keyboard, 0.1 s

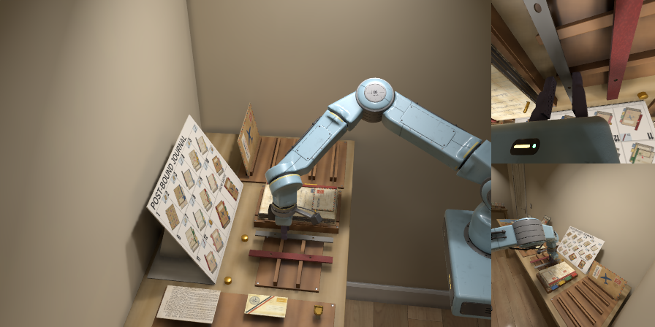R 45 1200 1235, 0 100 -2, -19 -2 -98, 27. Base. Camera 1240, -3 61 79, 100 5 0

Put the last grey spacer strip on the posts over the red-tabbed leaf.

> d7 f2
